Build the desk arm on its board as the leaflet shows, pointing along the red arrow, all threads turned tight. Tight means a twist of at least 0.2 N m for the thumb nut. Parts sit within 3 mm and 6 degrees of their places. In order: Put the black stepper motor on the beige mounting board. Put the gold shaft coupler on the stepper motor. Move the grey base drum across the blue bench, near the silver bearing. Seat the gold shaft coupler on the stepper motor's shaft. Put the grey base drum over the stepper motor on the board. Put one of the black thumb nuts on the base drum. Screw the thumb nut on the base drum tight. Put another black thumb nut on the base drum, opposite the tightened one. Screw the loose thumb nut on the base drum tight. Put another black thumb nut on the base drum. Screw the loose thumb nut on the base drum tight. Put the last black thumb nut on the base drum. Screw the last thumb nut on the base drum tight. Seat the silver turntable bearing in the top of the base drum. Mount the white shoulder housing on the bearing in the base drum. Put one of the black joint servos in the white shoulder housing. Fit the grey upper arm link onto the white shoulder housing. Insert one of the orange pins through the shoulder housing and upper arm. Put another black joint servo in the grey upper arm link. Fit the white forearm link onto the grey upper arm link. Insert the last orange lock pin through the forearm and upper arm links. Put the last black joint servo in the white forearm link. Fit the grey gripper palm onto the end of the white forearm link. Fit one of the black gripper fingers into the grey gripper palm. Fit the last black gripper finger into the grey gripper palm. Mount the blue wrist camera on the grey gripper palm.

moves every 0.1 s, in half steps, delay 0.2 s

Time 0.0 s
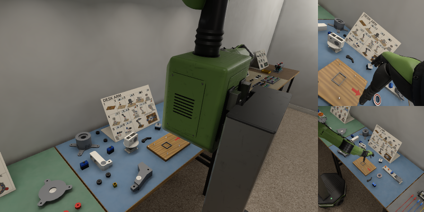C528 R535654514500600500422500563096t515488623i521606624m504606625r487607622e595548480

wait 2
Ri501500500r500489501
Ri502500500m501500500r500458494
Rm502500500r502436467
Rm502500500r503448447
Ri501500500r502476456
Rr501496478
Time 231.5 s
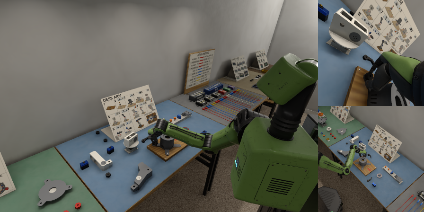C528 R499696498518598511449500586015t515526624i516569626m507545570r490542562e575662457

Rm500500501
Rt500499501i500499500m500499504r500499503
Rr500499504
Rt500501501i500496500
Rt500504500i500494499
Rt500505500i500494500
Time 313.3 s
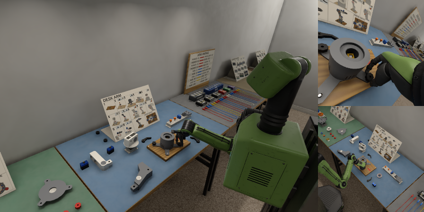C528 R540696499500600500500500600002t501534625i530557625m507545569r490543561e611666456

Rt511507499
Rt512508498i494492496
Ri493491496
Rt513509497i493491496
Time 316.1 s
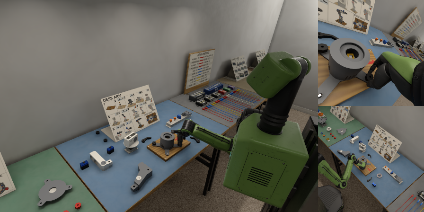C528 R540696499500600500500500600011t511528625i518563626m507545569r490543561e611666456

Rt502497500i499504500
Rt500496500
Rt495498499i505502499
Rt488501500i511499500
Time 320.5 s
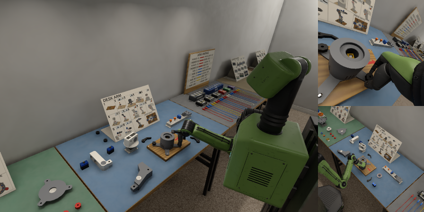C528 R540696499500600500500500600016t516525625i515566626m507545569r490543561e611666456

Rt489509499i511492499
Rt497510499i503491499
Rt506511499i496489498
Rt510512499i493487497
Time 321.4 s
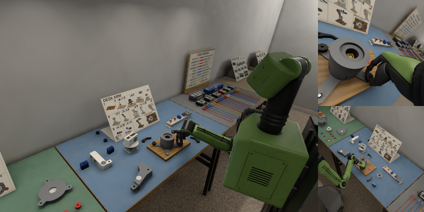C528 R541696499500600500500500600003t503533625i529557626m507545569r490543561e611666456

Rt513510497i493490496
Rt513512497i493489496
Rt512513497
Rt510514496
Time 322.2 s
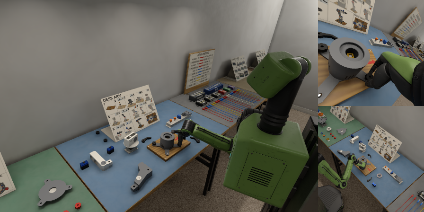C528 R541696499500600500500500600012t516528625i516564626m507545569r490543561e611666456

Rt489501500i509500500
Rt484505500i514495500
Rt485508500i513492500
Rt494509500i507492500
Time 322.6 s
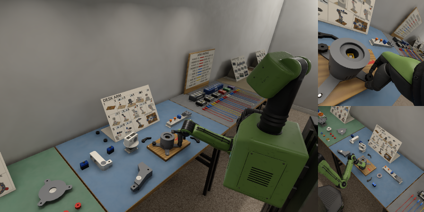C528 R540696499500600500500500600017t515524625i517567626m507545569r490543561e611666456

Rt503511500i499490499
Rt510513499i494487497
Rt512508500i493490497
Rt511507499
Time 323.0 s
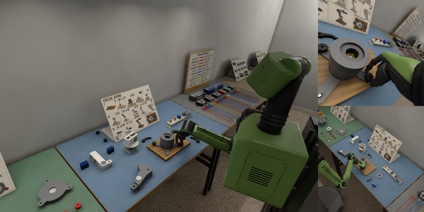C528 R540696499500600500500500600003t500533625i531558626m507545569r490543561e611666456

Rt511507499
Rt511508498i494491496
Rt512509497i494491495
Rt513510497i493491495
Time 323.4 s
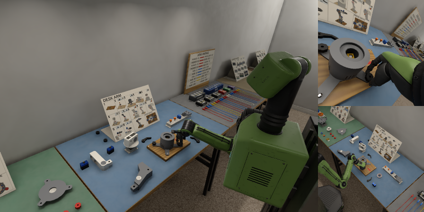C528 R540696499500600500500500600004t504533625i528558626m507545569r490543561e611666456

Ri493490496
Rt511512496i494489496
Rt510513496
Rt505500500i497500500
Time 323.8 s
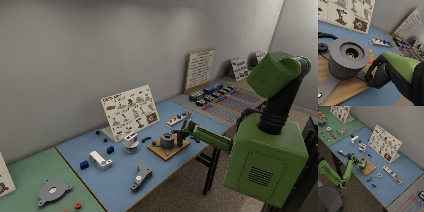C528 R541696499500600500500500600008t509530625i522561626m507545569r490543561e611666456

Rt503498500i498503500
Rt502496500i499505500
Rt499497499i501504499
Rt492499500i507502500
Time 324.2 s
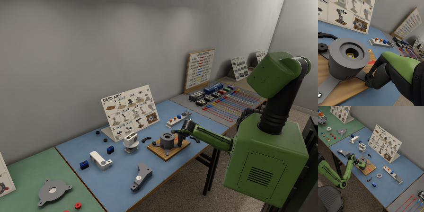C528 R541696499500600500500500600013t516527625i515564626m507545569r490543561e611666456

Rt486503500i513497500
Rt484507500i514493500
Rt490508500i510492500
Rt499510499i501491499
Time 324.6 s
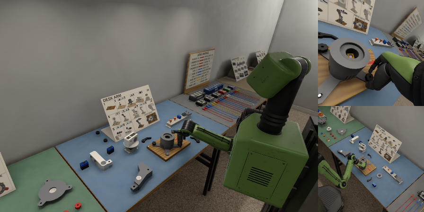C528 R540696499500600500500500600016t509525625i522567626m507545569r490543561e611666456

Rt508512499i495488498
Rt510513498i492487496
Rt511507499i494491497
Rt511507499
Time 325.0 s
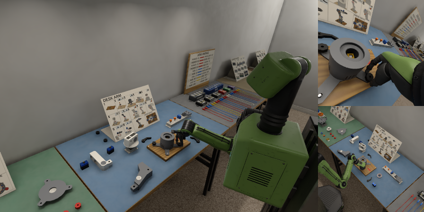C528 R540696499500600500500500600002t501534625i530557625m507545569r490543561e611666456

Rt512507499i495492496
Rt512508498i494491496
Rt512509497i493491495
Rt513510497i493490496
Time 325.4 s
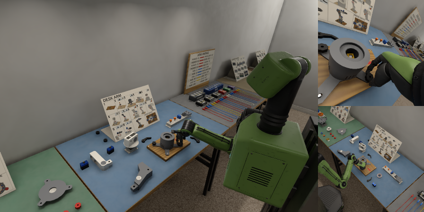C528 R540696499500600500500500600004t504533625i527558626m507545569r490543561e611666456

Ri494489496
Rt511513496i496488496
Rt509514496
Rt504499500i498501500
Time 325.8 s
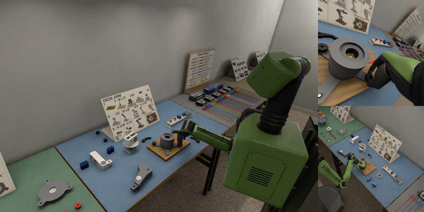C528 R540696499500600500500500600010t511528625i519562626m507545569r490543561e611666456

Rt503497500i499504500
Rt501496500i499505500
Rt495498499i504503499
Rt489501500i511499500
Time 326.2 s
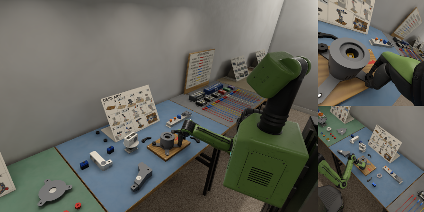C528 R541696499500600500500500600014t516526625i515564626m507545569r490543561e611666456

Rt485506500i515495500
Rt487508500i513493500
Rt495509499i505491499
Rt504511499i497489498
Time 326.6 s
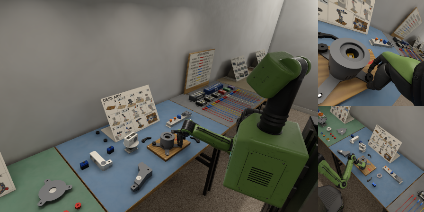C528 R540696499500600500500500600015t506526625i525565626m507545569r490543561e611666456

Rt509513499i492487497
Rt511508500
Rt511508499i494491497
Rt511508498i494491496
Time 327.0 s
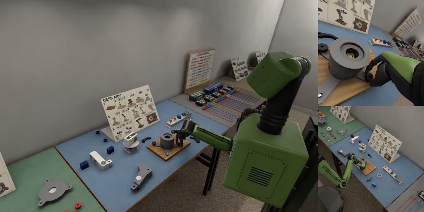C528 R540696499500600500500500600002t502534625i529557626m507545569r490543561e611666456

Rt512508498i494491496
Rt513509498i494491496
Rt513510497i494490495
Rt513511497i494489496
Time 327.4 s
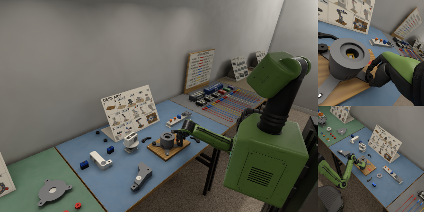C528 R540696499500600500500500600005t504532625i526559626m507545569r490543561e611666456

Rt512513496i494488495
Rt511514496i496487496
Rt506501500i497500500
Rt504498500i499503500
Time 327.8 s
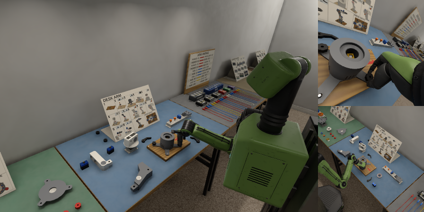C528 R540696499500600500500500600011t511528625i519563626m507545569r490543561e611666456

Rt501496499i499504499
Rt498497499i502503499
Rt491500500i508500500
Rt485504500i514496500
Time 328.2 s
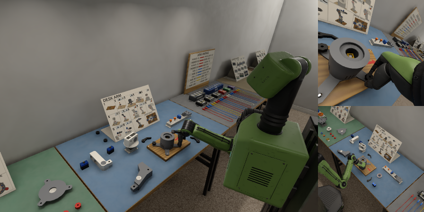C528 R541696499500600500500500600014t516526625i515565626m507545569r490543561e611666456

Rt484508500i514493500
Rt491509500i508492500
Rt501510500i500490499
Rt509512499i494488497
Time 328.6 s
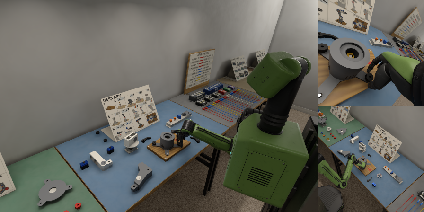C528 R540696499500600500500500600014t505526625i526565626m507545569r490543561e611666456

Rt511512498i493487496
Rt511507499i494491497
Rt511507499i494492497
Rt512507498i494492496
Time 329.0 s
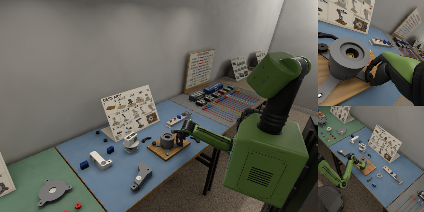C528 R540696499500600500500500600001t502535625i529557625m507545569r490543561e611666456

Rt512509498i494491496
Rt512510497i493491496
Rt512511497i493490496
Rt512512496i494489496
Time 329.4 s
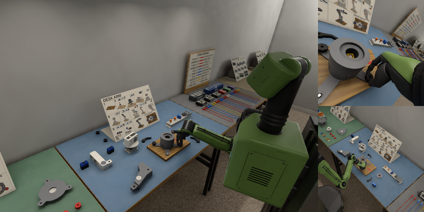C528 R541696499500600500500500600005t505532625i526559626m507545569r490543561e611666456

Rt510513496
Rt508514496
Rt503510497i500491497
Rt502501499i500500499
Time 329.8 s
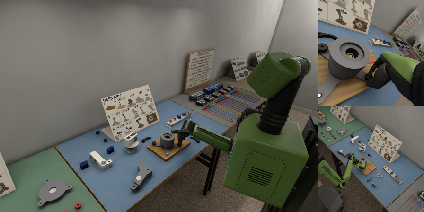C528 R541696499500600500500500600010t513528625i517562626m507545569r490543561e611666456

Rt502496500i499505500
hold
Rt500497500
Ri500502500
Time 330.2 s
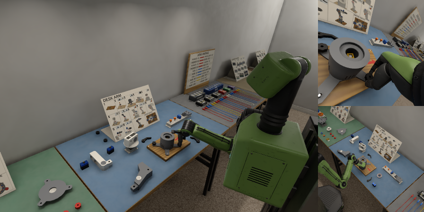C528 R541696499500600500500500600012t516527625i516563626m507545569r490543561e611666456

Rt498499500i501501500
Rt501500500i500499500
Rt500501500i500501500m500500502r500499502
Rt499501500r500498505
hold
Rt499507500i500494500m499498504
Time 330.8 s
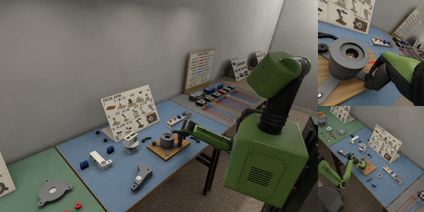C528 R540696499500600500500500600017t517524625i515567626m507545569r490542561e611666456

hold
Rt500507500i500493500
Rt500503499i500497499
Rt500507498i501493498m500500499
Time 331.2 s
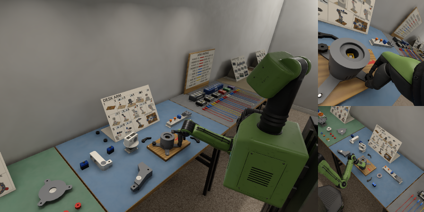C528 R540696499500600500500500600013t515527625i515566626m506544573r490541566e611666456

Rt501511497i502489497m500500497r500500497
Rt501514496i502487496
Rt501514496m500500497r500500497
Rm500500497r500500497
Rm500500497
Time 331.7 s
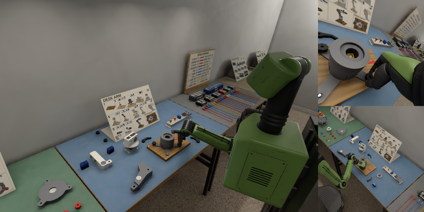C528 R540696499500600500500500600010t515528625i516563626m506543572r490541564e611666456

Rm500500497r500500497
hold
Rm500500497r500501497
hold
Rm500500497r500501497
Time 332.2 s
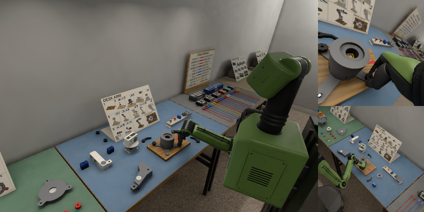C528 R540696499500600500500500600010t515529625i516563626m506543568r490541559e611666456

hold
Rm500501498r500501498
hold
hold
Rm500501499
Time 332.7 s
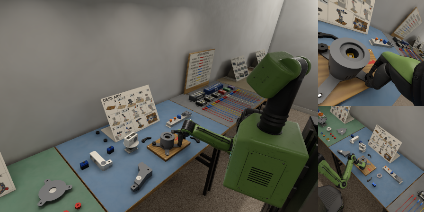C528 R540696499500600500500500600010t515529625i516563626m506544564r490542556e611666456

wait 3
Rt501507498i501493498m500500501r500500501
Rt500496500i500504500m500500502r500499502
Rt498495500i501505500m500500503
Rt494497500i506503500m500500503r500499502
Rt488502500i511499500r500500502
Rt486506500i514494500m500500502r500500502
Rt490508500i510492500r500500502
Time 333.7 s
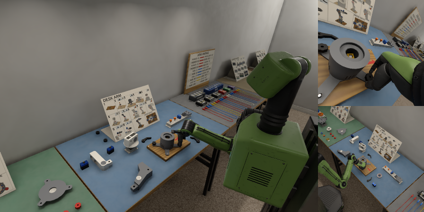C528 R540696499500600500500500600016t513524625i517567626m506545566r490542558e611666456

Rt498509500i503491499m500500502
Rt506512500i496489498
Rt510513499i493487497r500500501
Rt511508499i494491497
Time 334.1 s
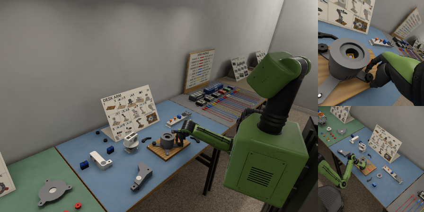C528 R540696499500600500500500600005t500532625i531559626m506545568r490542560e611666456

Ri494491497
Rt511507498i493492496m500500501
Rt511508498
Rt512509497i493491495
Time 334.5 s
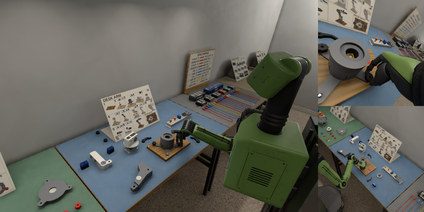C528 R540696499500600500500500600002t503534625i528557626m506545569r490542561e611666456

Rt513510497i494490496r500500501
Rt513511497i494489496
Rt511513496i495488496
Rt509514496
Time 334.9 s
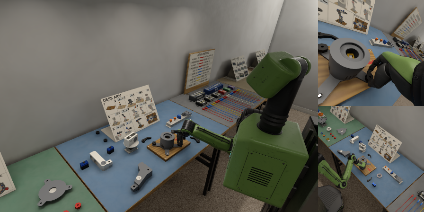C528 R540696499500600500500500600008t507530625i523561626m506545570r490542561e611666456

Rt504500500i498501500
Rt502497500i499504500
Rt502497500i500505500
Rt497498499i503503499
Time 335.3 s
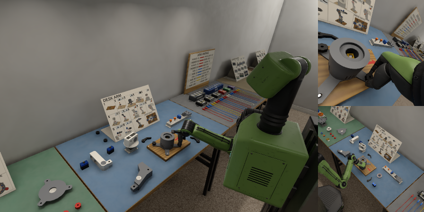C528 R540696499500600500500500600012t515527625i515563626m506545570r490542562e611666456

Rt490500500i510500500
Rt484505500i514495500
Rt485507500i513493500
Rt493509499i506492499
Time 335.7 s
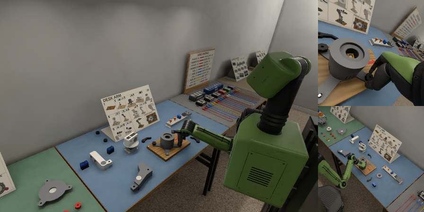C528 R540696499500600500500500600016t515525625i517567626m506545570r490542562e611666456

Rt503511499i498490498
Rt509513499i493487497
Rt512508500
Ri494491497
